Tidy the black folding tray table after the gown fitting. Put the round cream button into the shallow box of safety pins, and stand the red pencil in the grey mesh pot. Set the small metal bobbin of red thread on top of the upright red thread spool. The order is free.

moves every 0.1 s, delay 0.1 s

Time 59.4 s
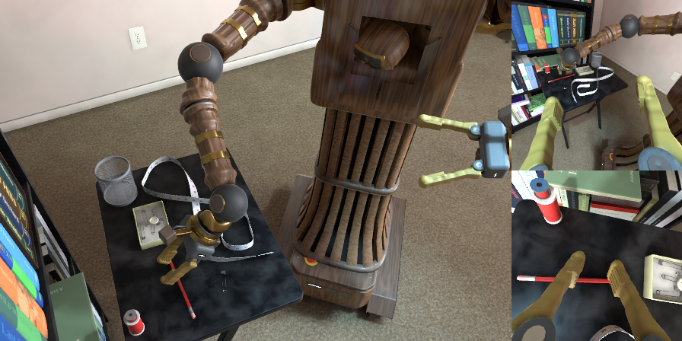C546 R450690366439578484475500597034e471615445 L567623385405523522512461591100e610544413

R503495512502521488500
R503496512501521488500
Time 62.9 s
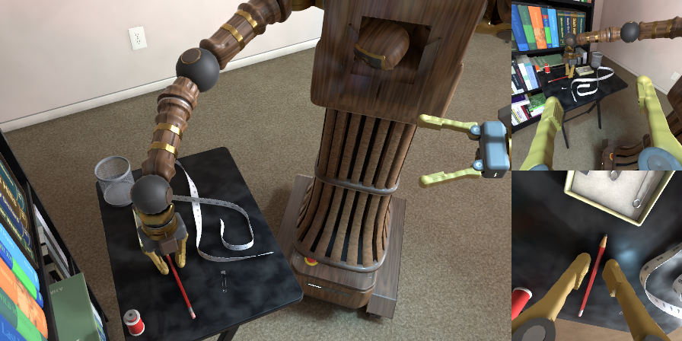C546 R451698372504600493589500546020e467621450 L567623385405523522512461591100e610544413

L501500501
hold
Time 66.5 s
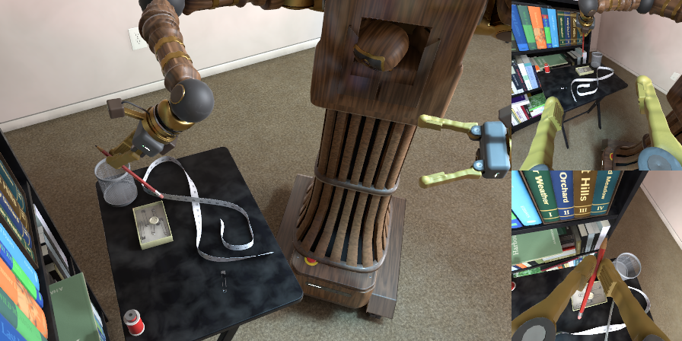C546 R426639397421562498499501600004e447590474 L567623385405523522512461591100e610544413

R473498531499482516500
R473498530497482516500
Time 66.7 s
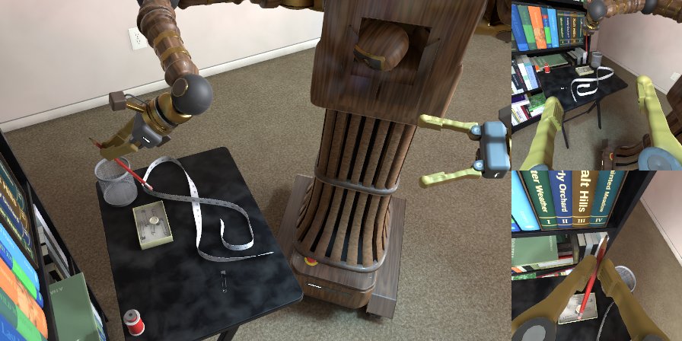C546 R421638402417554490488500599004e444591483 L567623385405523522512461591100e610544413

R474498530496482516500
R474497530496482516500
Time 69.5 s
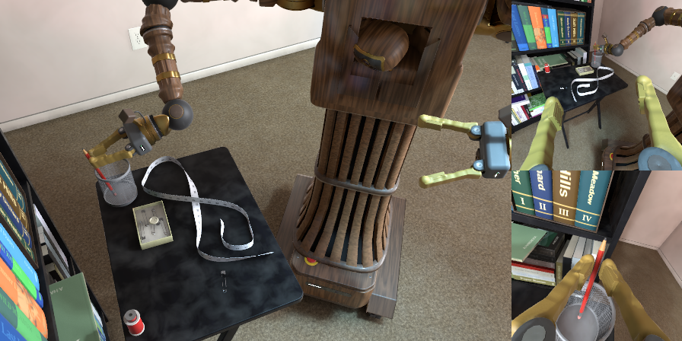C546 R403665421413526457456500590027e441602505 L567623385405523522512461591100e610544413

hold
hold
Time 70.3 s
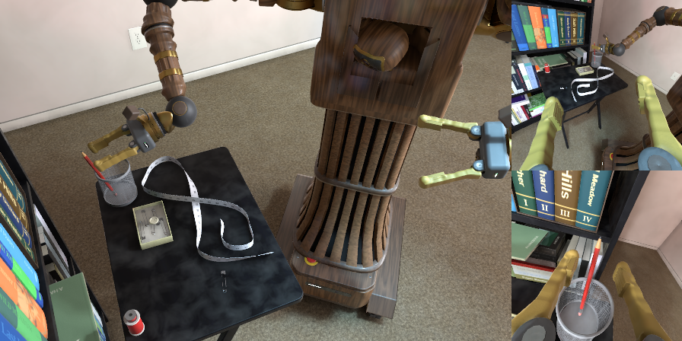C546 R408661423413526457456500590050e441602508 L567623385405523522512461591100e610544413

R526457514
R521455512
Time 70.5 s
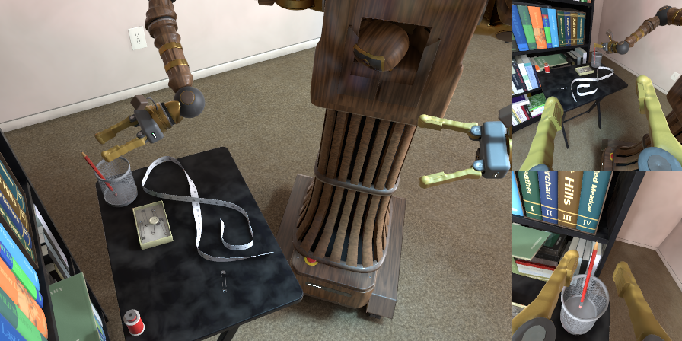C546 R413655425413526457456500590050e441601513 L567623385405523522512461591100e610544413

R515459509
R510466507
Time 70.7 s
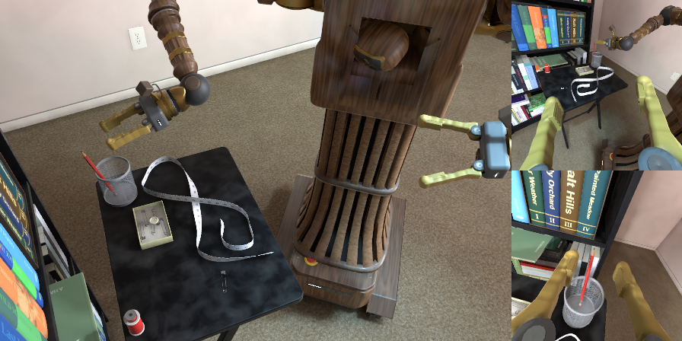C546 R416648426413526457456500590050e442600517 L567623385405523522512461591100e610544413

R506478504
hold
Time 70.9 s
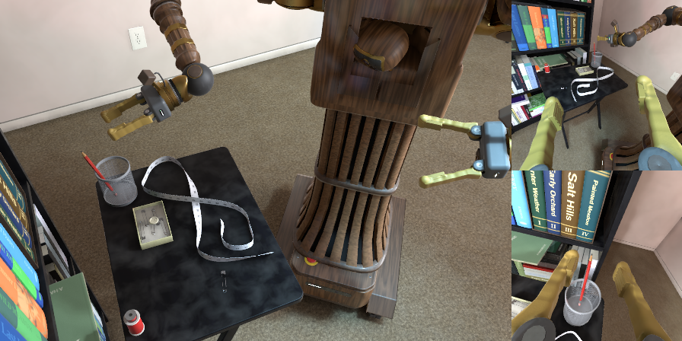C546 R417643427413526457456500590050e442600520 L567623385405523522512461591100e610544413

hold
R500498502
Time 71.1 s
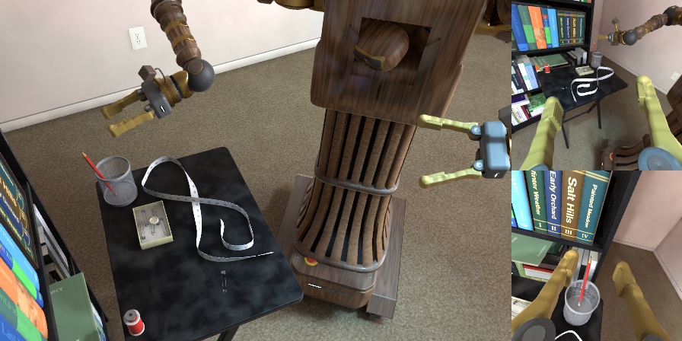C546 R417642427413526457456500590050e442600520 L567623385405523522512461591100e610544413

hold
hold
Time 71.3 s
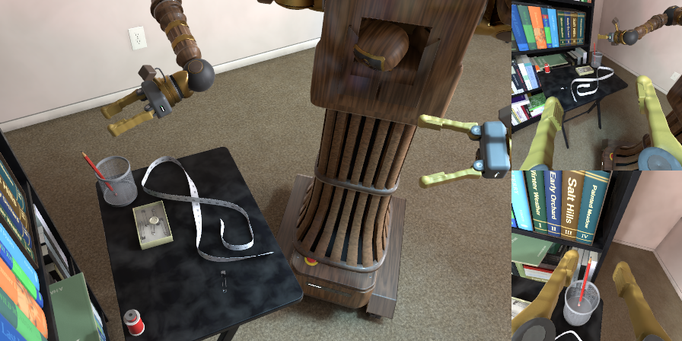C546 R417642427413526457456500590050e442600520 L567623385405523522512461591100e610544413

hold
hold
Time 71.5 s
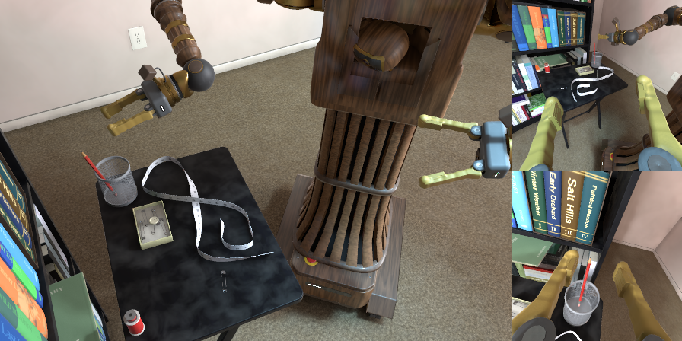C546 R417642427413526457456500590050e442600520 L567623385405523522512461591100e610544413

hold
hold
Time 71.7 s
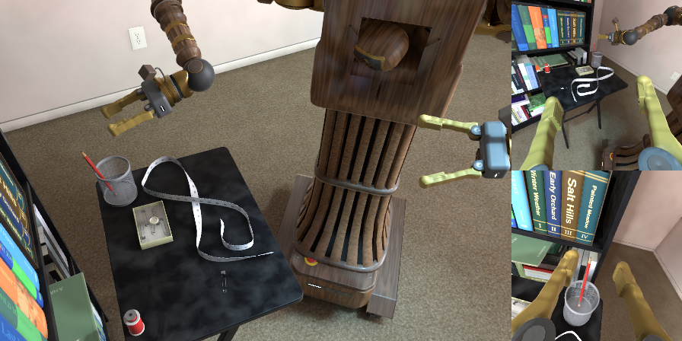C546 R417642427413526457456500590050e442600520 L567623385405523522512461591100e610544413

hold
hold
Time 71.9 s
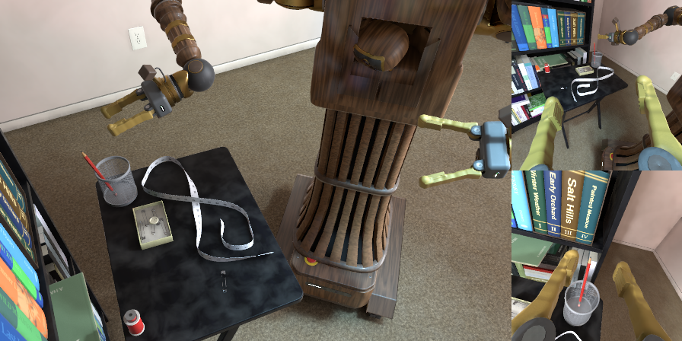C546 R417642427413526457456500590050e442600520 L567623385405523522512461591100e610544413

done
